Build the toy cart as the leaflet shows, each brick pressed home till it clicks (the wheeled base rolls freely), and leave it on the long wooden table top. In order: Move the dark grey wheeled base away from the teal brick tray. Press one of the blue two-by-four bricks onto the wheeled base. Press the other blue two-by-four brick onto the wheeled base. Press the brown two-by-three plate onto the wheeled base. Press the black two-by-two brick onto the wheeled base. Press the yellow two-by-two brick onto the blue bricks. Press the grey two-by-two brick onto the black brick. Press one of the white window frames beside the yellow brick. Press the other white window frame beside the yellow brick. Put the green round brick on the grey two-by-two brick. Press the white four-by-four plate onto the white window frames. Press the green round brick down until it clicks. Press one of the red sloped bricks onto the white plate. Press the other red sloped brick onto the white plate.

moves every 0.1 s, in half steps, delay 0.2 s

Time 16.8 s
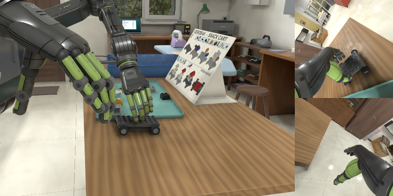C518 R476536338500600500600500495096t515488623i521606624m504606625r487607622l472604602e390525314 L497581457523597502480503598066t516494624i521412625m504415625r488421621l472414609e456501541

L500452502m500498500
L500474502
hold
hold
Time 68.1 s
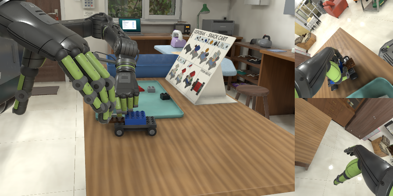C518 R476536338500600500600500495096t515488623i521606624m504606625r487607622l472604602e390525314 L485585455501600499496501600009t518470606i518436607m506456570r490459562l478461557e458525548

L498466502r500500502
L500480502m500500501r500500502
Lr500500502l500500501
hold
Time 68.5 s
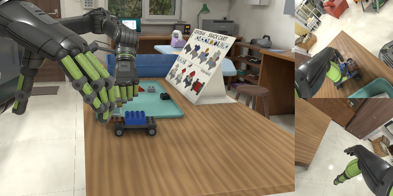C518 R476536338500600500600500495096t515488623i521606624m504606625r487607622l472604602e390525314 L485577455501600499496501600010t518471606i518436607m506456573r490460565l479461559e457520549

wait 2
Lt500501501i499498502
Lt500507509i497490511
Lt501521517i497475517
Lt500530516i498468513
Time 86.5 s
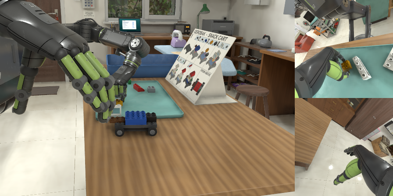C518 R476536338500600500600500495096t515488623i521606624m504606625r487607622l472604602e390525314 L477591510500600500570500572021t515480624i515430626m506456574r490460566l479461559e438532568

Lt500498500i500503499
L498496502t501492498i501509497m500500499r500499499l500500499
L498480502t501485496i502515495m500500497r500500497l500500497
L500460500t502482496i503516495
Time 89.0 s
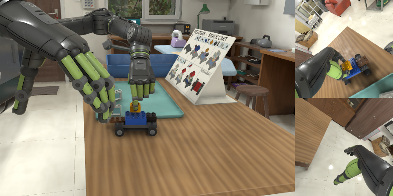C518 R476536338500600500600500495096t515488623i521606624m504606625r487607622l472604602e390525314 L497576456500600500492500600016t515476624i516435625m506455563r490458556l478459551e459521545

hold
L500502500
L500506500502498498500
L500508500
L498504500
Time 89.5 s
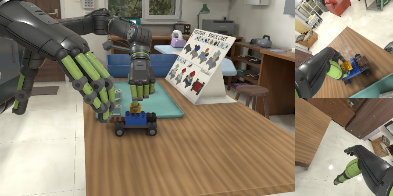C518 R476536338500600500600500495096t515488623i521606624m504606625r487607622l472604602e390525314 L497576456500600500492500600016t515476624i516435625m506455563r490458556l478459551e460521545

L498504502
L498504502
L497504504
L498502502
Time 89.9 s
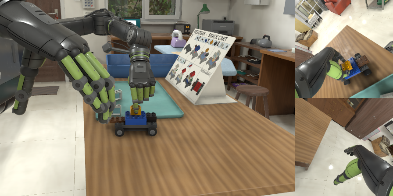C518 R476536338500600500600500495096t515488623i521606624m504606625r487607622l472604602e390525314 L497578456501600501491499600016t515476624i516435625m506455563r490458556l478459551e460521544

hold
hold
hold
hold
hold
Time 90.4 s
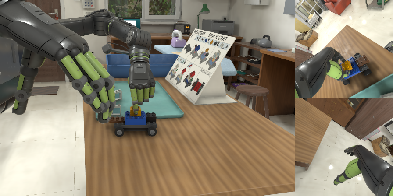C518 R476536338500600500600500495096t515488623i521606624m504606625r487607622l472604602e390525314 L497579456501600501491499600016t515476624i516435625m506455563r490458556l478459551e460521544

L500504502t504473491i504526490m500500501r500499500
L500508502t505461484i506536482
L498510502i505536481
L498514502t504461483i504537480
L498516502i506537481m500500499
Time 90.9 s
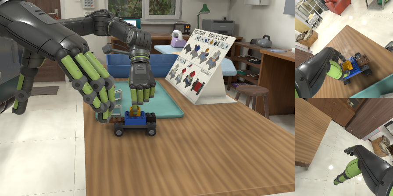C518 R476536338500600500600500495096t515488623i521606624m504606625r487607622l472604602e390525314 L497579456501600501491499600015t516475624i518436625m506455563r490457556l478459551e460522544

L498516502
L497514504
hold
hold
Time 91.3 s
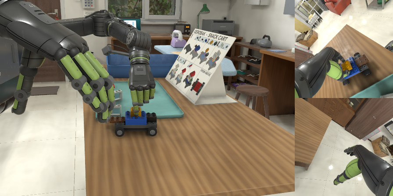C518 R475536338500600500600500495096t515488623i521606624m504606625r487607622l472604602e390525314 L497580456501600501491499600015t515476624i515436625m506455563r490457556l478459551e460522544

hold
L500508502t502479494i503520493
L498502502t500500501i500501500
L498500502t500502500i500498500
L499498504t500503500i500496500
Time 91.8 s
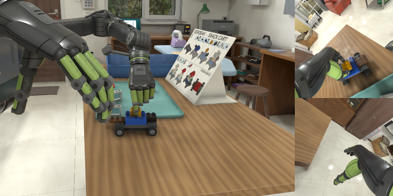C518 R475536338500600500600500495096t515488623i521606624m504606625r487607622l472604602e390525314 L497580456501600501492499600015t515476624i515436625m506455563r490457556l478459551e460522544

Lt500508499i500489500m500500502r500501502l500501501
L498494502t501516500i501479500m500501507r500502504l501503503
L498476502t500512500i500484500m500502508r500501503l500502505
L499458506t500506500i500492500m500501507r500501506l500501503e495480503
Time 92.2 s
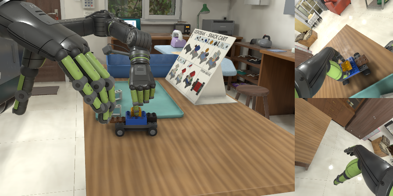C518 R476536338500600500600500495096t515488623i521606624m504606625r487607622l472604602e390525314 L497580456501600501491499600023t514480624i515430625m506455563r490457557l478459551e460522544

L502446531m500500505l500500502e481478523
L506446564r500501505l501500502e470484539
L510464596498498500500m500500502e457496555
L513486614l500500502e450512562
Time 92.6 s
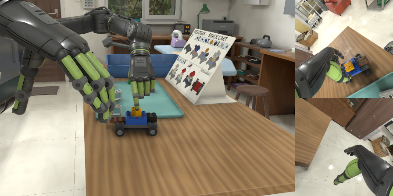C518 R476536337500600500600500495096t515488623i521606624m504606625r487607622l472604602e390525314 L497572458501600501491499600041t515492624i515415625m506457572r490459563l478461556e458519546

L513502623500498502500l500500502e451518556
L514510621e452516548
L513514623502498500500
L513514623l500500501
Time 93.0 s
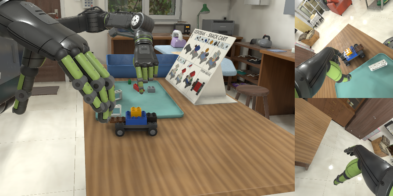C518 R476536338500600500600500495096t515488623i521606624m504606625r487607622l472604602e390525314 L500568481501600500490500600041t515492624i515415625m506457574r490460566l479461558e448520559

L514512619
L516512621500498500500e469512523
L516512621e477504516
L514514619502498500500
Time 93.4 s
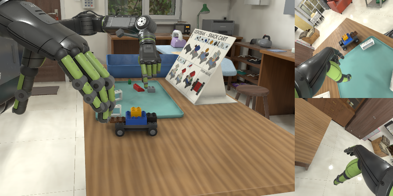C518 R476536338500600500600500495096t515488623i521606624m504606625r487607622l472604602e390525314 L503571508501600500489500599041t515492624i515415625m506457574r490460566l479461559e438525568

L512514616
L512512608
L511514594500498500500
L511516581
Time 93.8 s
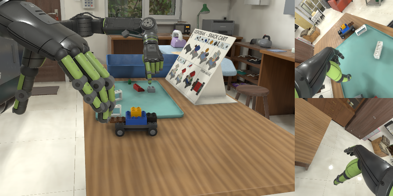C518 R476536338500600500600500495096t515488623i521606624m504606625r487607622l472604602e390525314 L507574535500600500488500599041t515492624i515415625m506457574r490460566l479461560e434527571

L510514567e521500488
L506514554
L505512540502500500500
L501514527
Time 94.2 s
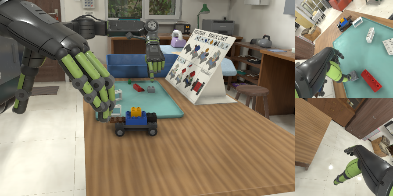C518 R476536338500600500600500495096t515488623i521606624m504606625r487607622l472604602e390525314 L509578553500600499487501599041t515492624i515415625m506457574r490460566l479461560e437528569

L499508514
L499500504
hold
hold
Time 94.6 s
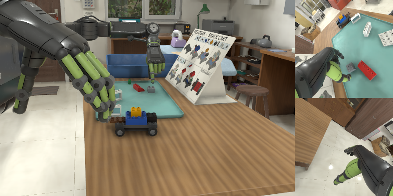C518 R476536338500600500600500495096t515488623i521606624m504606625r487607622l472604602e390525314 L510581560500600499487500599041t515492624i515415625m506457574r490460566l479461560e439529567

hold
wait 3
L500498498
hold
hold
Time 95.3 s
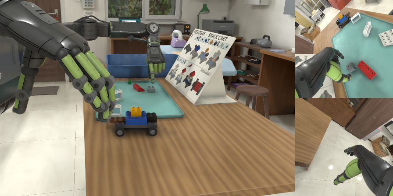C518 R476536338500600500600500495096t515488623i521606624m504606625r487607622l472604602e390525314 L510581560500600500487500599041t515492624i515415625m506457574r490460566l479461560e439529567

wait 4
L496512499500498500500t500494500i500505500
L496528499
L498534500500498500500i500505500
L500530500t500496500i500505500
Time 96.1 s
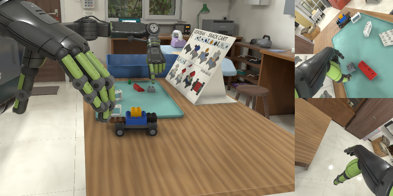C518 R476536338500600500600500495096t515488623i521606624m504606625r487607622l472604602e390525314 L510582559500600500486500599039t515491624i515416625m506457574r490460566l479461560e439530567

L498526500i500505500
L498518500t500497500i500505500
L498510500t501496500i500505500
L498504500i500505500
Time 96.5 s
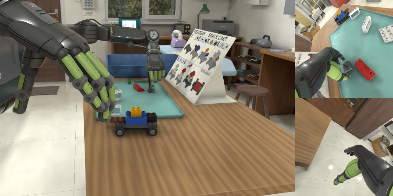C518 R476536338500600500600500495096t515488623i521606624m504606625r487607622l472604602e390525314 L510589559500600500485500599029t515484624i515423626m506457574r490460566l479461560e439533567

Lt500496500i500505500
Lt500496500i500505500
Li500505500
Lt500496500i500506500
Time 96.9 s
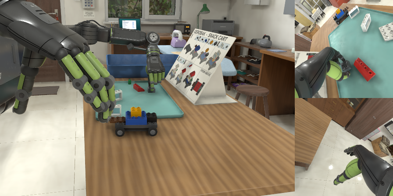C518 R476536338500600500600500495096t515488623i521606624m504606625r487607622l472604602e390525314 L510591559500600500485500599023t515481624i515429626m506457574r490460566l479461560e439534567

Lt500496500i500506500
Lt500499500i500502499
L498494500t500494499i501508498m500500499r500500499l500500499
L498480500t501487497i502514496m500500497r500500497l501500497
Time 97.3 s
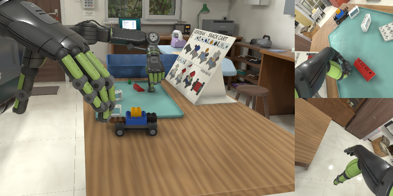C518 R476536338500600500600500495096t515488623i521606624m504606625r487607622l472604602e390525314 L510591559500600500485500599017t515478624i515434626m506457574r490460566l479461560e439534567

L499460496t501482496i502517495
L500442478m500500497r500500497l501499497e491472506
L499434453t501481496i502517495m500500497r500500497l501499497
L497448418500502500500i503517495m500500497
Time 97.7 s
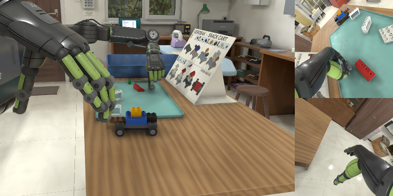C518 R476536338500600500600500495096t515488623i521606624m504606625r487607622l472604602e390525314 L510587559500600500485500599016t515477624i515436625m507457572r491460563l479461557e439532568

L496470391500504500500m500500497r500500497l500500498
L498480382e503488496
L499480380t502483495m500500497r499499497l500500498
L497480379498502500500
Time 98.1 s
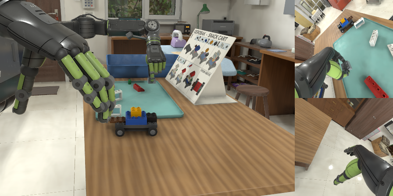C518 R476536338500600500600500495096t515488623i521606624m504606625r487607622l472604602e390525314 L510577542500600500487499599015t515476624i515435626m507456568r491460560l479460554e437528569

L496480381498504500500m500500497l500499498
L496482381e533484474
L498482382498502500500m500499498r500499499l500499499e537480468
L497480379
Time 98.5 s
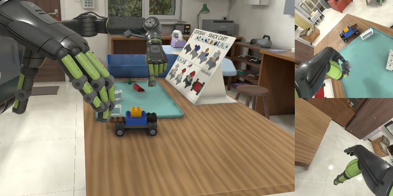C518 R476536338500600500600500495096t515488623i521606624m504606625r487607622l472604602e390525314 L509573516500600501489499599015t515476624i516435626m507456565r490459557l479460552e441526566

L496482381500502500500
L497482385i502518494r500498499l500499500
L498486394498502500500e542484449
L498494406498504500500e536484452
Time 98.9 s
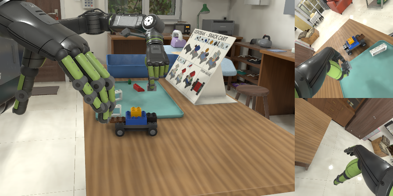C518 R476536338500600500600500495096t515488623i521606624m504606625r487607622l472604602e390525314 L509569489500600501490499600016t515476624i516435626m507455563r490459557l478459551e450522557

L497502420
L497508432
L496510444
L497512463
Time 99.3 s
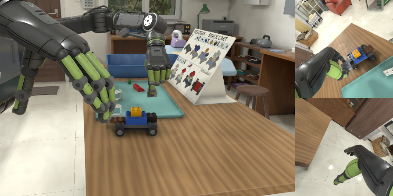C518 R476536338500600500600500495096t515488623i521606624m504606625r487607622l472604602e390525314 L509568467499600501492499600016t515476624i515435626m507455563r490457556l478458551e459519546

L499512475
L500506490
hold
hold
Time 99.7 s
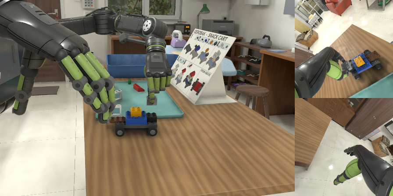C518 R476536338500600500600500495096t515488623i521606624m504606625r487607622l472604602e390525314 L509571457499600501492499600016t515476624i515435626m507455563r490457556l478458551e462520540

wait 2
L498498502
L498500502
L498512500500502498500
L498524500
L498524500e503506496
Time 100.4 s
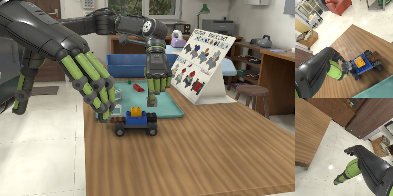C518 R476536338500600500600500495096t515488623i521606624m504606625r487607622l472604602e390525314 L509572457500600500492500600016t515476624i515435626m507455563r490457556l478458551e463520540

L498520502e503502496
hold
L498502502
L500498502500500500500
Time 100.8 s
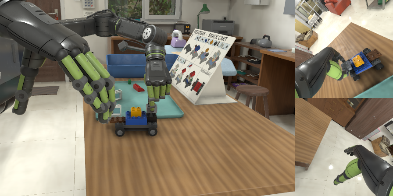C518 R476536338500600500600500495096t515488623i521606624m504606625r487607622l472604602e390525314 L509577457500600501493499600016t515476624i515435626m507455563r490457556l478458551e463522539

hold
hold
L498498502
Lt500483496i503518494
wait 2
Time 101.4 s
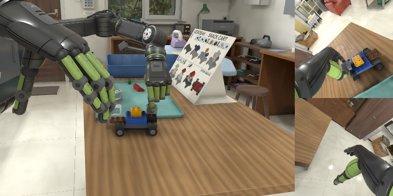C518 R476536338500600500600500495096t515488623i521606624m504606625r487607622l472604602e390525314 L509577456500600501493499600016t515476624i515435626m507455563r490457556l478458551e463522539

hold
hold
L497498504
hold
hold
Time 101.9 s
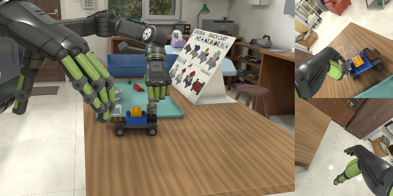C518 R476536338500600500600500495096t515488623i521606624m504606625r487607622l472604602e390525314 L509577456500600501493499600016t514476624i515435625m507455563r490457556l478458551e463522539

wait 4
L500502502500498500500
L500504500
L498504500500498500500
L498502502t502482496
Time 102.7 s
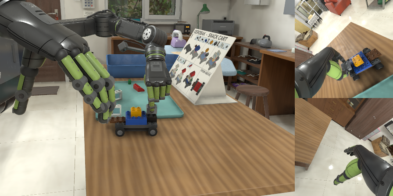C518 R476536338500600500600500495096t515488623i521606624m504606625r487607622l472604602e390525314 L509577457500600501492499600016t514476624i515435625m507455563r490457556l478458551e463522539

L497502504
L500502502
L500502502
L498500502
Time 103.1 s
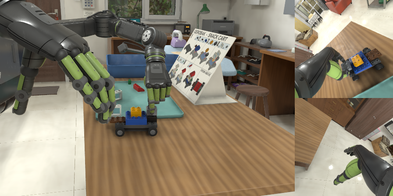C518 R476536338500600500600500495096t515488623i521606624m504606625r487607622l472604602e390525314 L509579457500600501491499600016t515476624i515435625m507455563r490457556l478458551e463523539

hold
hold
hold
L500504502t503472491i505526489r500500501
